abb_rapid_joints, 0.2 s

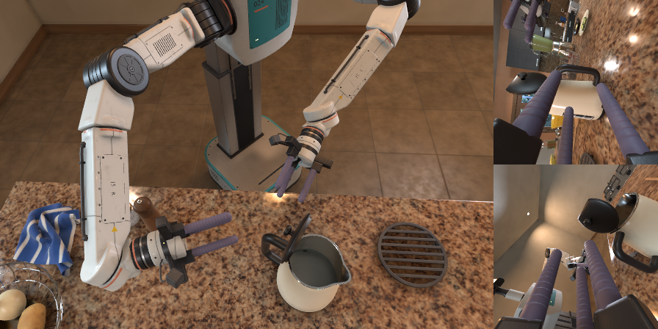R joints 133 58 -6 55 98 -129 -52, 611 -571 289, 39 92 2, 87 -37 -32, 44. L joints 101 -3 62 88 -34 27 68, 593 -376 157, 38 -90 -20, -51 -2 -86, 66. Torso joints 782. Camera 840 -680 896, -44 32 -84, 65 76 -5
T_ROB_R: MoveAbsJ [132.7,58.4,-6.2,54.6,98.0,-129.3,-51.8], vmax, fine, tool0;
T_ROB_R: g_MoveTo 44.3;
T_ROB_L: MoveAbsJ [100.7,-3.1,62.0,87.7,-34.5,26.6,68.2], vmax, fine, tool0;
T_ROB_L: g_MoveTo 65.7;
Set_torso [781.9];

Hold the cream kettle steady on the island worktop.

T_ROB_R: MoveAbsJ [124.7,59.2,2.7,50.7,102.2,-133.1,-50.3], vmax, fine, tool0;
T_ROB_L: MoveAbsJ [94.7,-5.8,64.0,82.6,-38.9,29.7,68.0], vmax, fine, tool0;
